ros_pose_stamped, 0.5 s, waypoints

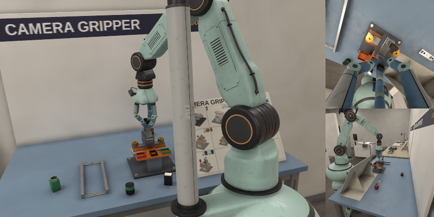R 395 196 188, 0 -1 -100, 0 -100 1, 8, tips 0 -12 146, 11 6 146, -10 5 147. Base. Camera -625 420 574, 92 -26 -30, -29 -96 -4
pose: {position: {x: 0.3951, y: 0.1955, z: 0.1877}, orientation: {x: 1.000, y: -0.002, z: 0.002, w: 0.004}}
gripper: {position: 0.0076}
thumb: {thumb_x: 0.0000, thumb_y: -0.0117, thumb_z: 0.1459}
index: {index_x: 0.0109, index_y: 0.0062, index_z: 0.1463}
middle: {middle_x: -0.0097, middle_y: 0.0053, middle_z: 0.1468}
base: {forward: 0.0000, left: 0.0000, turn_left: 0.000}

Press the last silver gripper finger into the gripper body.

pose: {position: {x: 0.3950, y: 0.1955, z: 0.1813}, orientation: {x: 1.000, y: -0.001, z: 0.002, w: 0.004}}
gripper: {position: 0.0257}
thumb: {thumb_x: 0.0000, thumb_y: 0.0139, thumb_z: 0.1288}
index: {index_x: -0.0247, index_y: -0.0118, index_z: 0.1158}
middle: {middle_x: 0.0258, middle_y: -0.0117, middle_z: 0.1153}
